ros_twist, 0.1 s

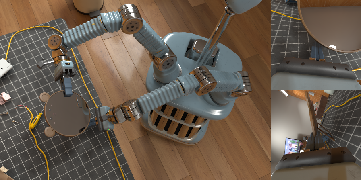R 499 -499 141, 82 57 -8, 21 -43 -88, 7. L 571 -402 39, 47 -76 -46, -82 -56 9, 0. Camera 880 -162 1236, -41 -8 -91, -35 93 8

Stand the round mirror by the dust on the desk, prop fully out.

right_twist: {linear: {x: -0.056, y: -0.076, z: 0.010}, angular: {x: -0.13, y: -0.04, z: -0.08}}
right_gripper: {position: 0.000}
left_twist: {linear: {x: -0.091, y: 0.150, z: 0.093}, angular: {x: 0.00, y: 0.00, z: 0.00}}
left_gripper: {position: 0.000}
